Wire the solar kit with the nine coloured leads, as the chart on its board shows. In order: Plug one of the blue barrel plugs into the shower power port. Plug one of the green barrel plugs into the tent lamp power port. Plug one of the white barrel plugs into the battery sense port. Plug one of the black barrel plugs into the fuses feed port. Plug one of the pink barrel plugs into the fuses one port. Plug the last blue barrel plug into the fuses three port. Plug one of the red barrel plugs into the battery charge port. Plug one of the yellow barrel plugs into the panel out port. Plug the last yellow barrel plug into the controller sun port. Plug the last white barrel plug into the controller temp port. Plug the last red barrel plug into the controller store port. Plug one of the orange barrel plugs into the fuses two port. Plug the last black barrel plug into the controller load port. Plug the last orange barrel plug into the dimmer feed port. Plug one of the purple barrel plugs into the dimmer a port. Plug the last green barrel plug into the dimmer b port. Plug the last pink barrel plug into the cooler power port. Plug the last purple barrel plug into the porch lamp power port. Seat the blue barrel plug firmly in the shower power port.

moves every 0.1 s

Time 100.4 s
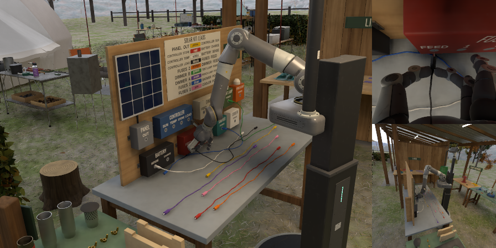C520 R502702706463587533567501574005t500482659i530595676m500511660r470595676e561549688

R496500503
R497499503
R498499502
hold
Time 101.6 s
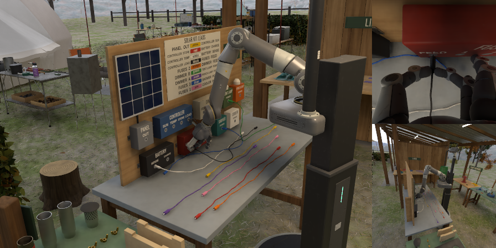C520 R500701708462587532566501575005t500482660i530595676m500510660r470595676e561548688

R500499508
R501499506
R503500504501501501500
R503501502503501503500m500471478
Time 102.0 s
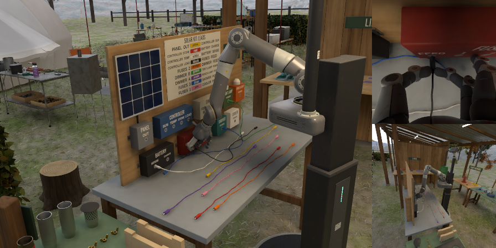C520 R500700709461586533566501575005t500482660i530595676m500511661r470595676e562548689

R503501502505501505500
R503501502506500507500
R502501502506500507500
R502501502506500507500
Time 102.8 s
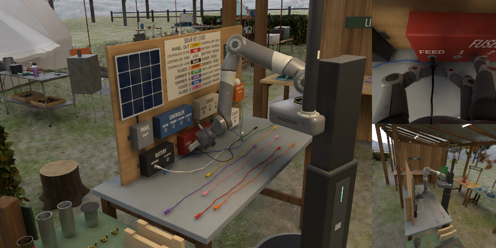C520 R501701709444568547564501576005t500483660i530595676m500511661r470595676e561558696

R501501501507500507500
R501500501506500507500
R501500501506500507500
R501501501506499507500
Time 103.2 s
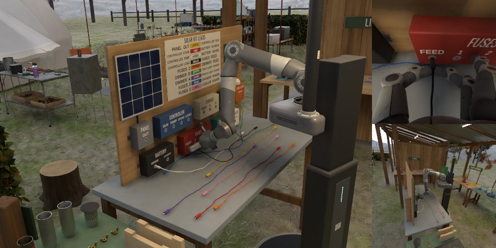C520 R501701709438559551564500577005t500483660i530595676m500511661r470595676e559565697

R501501501506499508500e494519501
R500500501507500508500
R500501501506500507500
R498500502504500504500
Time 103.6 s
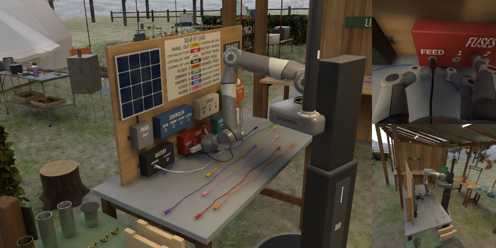C520 R500701709431546556563500578005t500483660i530595676m500511661r470595676e556574697

R496500504t500520486
R494500506
R493500507
R493499507
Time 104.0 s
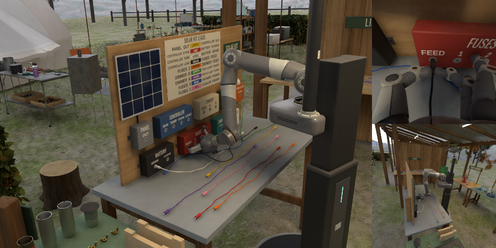C520 R500701710431546556563500578005t500483659i530595676m500511661r470595676e556575697

R493499508
Rt500521486m500471478
hold
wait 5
R497499506t500511493m500484490
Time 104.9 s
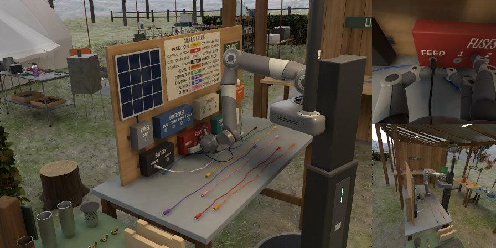C520 R500701710431546556563500578005t500482659i530595676m500511661r470595676e556575697

R500499503t500501500m500499500
R501499503t500498500m500501500
Rt500497500m500503500
R500499502t500496500m500505500
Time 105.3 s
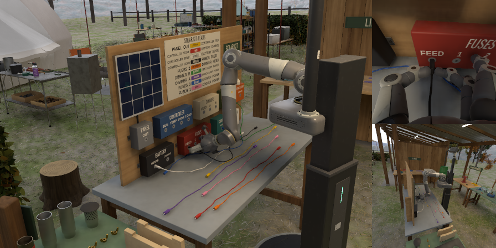C520 R500701710431545556563500578008t500480659i530595676m500512661r470595676e556575698

R500499501t500493500i500509496m500510500r500508496
R502498499t500493500i500519490r500517491
R504496496t500496499i500520488r500517491
R507495493500499499500t500501499i500516489r500516490
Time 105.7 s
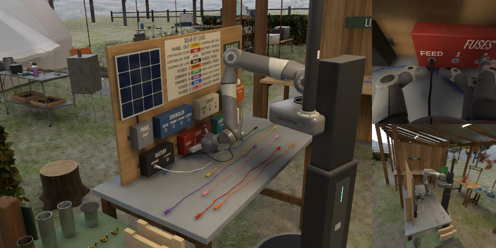C520 R501700709431545556563500578023t500474659i530612667m500521661r470611668e556574698

R510495489501498498500t500503499i500511491r500513490
R514492483504495495500i500510492m500500499r500510492
R518490478506492492500r500508493
R520489474507490490500
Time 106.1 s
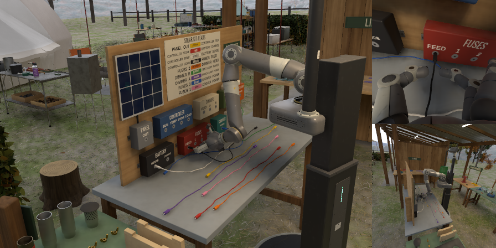C520 R508696701430548553555489583020t500477658i530624658m500521660r470622659e556569695

R519489472507489489500
R517490472507488488500
R515491471506488488500r500501499e495478476
R513492471506488488500
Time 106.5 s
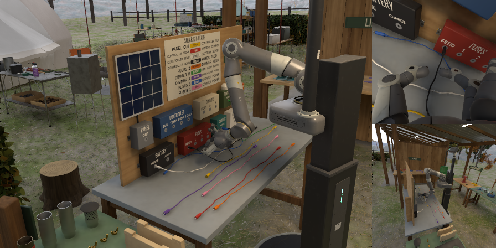C520 R516692688430556545535472589020t500477658i530624657m500521660r470624657e554560686

R510493470505488487500
R507494469504488487500
R506494468503488487500
R504495467502488487500
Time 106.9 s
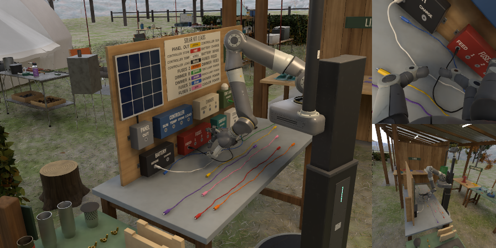C520 R519689674434566536511461591020t500477658i530624657m500521660r470625657e554550675

R501496467502487488500
R499497467501487488500
R497498466500487487500
R496498465499486488500
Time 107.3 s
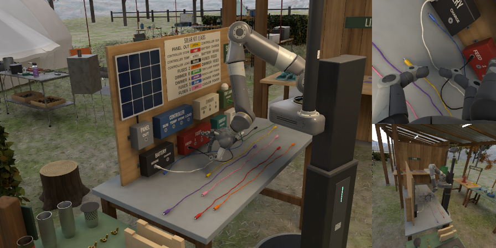C520 R519688658441577525485460590020t500477658i530624657m500521660r470625657e557540666

R495498465498486489500
R494499465497485489500
R494499463496485489500
R494499462495485491500
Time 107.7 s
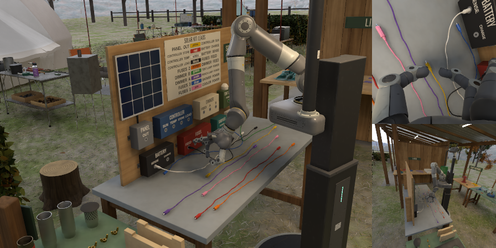C520 R517688641451587509458468585020t500477658i530624657m500521660r470625657e560533659

R493499461495485492500
R494501460494484493500
R493502459493484494500
R493505459492485495500
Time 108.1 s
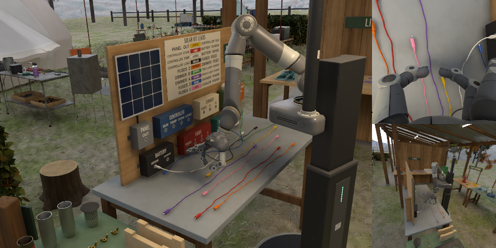C520 R514689623460591490436480574020t500477658i530624657m500521660r470625657e561532656

R494509459492485497500
R495515465493487498500
R496520473494489499500
R497522484495493500500
